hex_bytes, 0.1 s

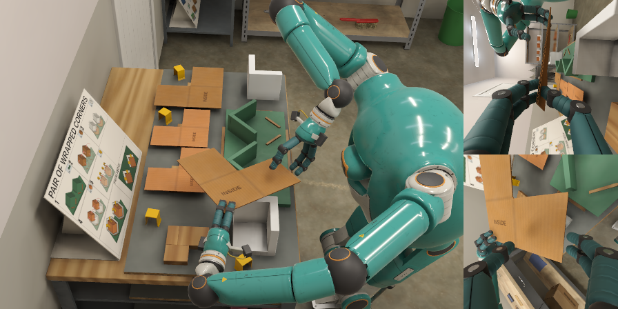R 182 983 928, -50 81 -32, 67 59 44, 83, tips 0 -51 146, 12 49 147, -12 49 147. L 28 998 794, 21 0 98, 0 100 0, 0, tips 0 6 144, 12 -7 146, -12 -7 146. Base. Camera 1228, 3 71 70, 100 -4 0

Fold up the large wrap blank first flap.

7FA7F786781D80680951E800800800800800800800800800800800800800800800FFF80080180F800800800800800800800800800
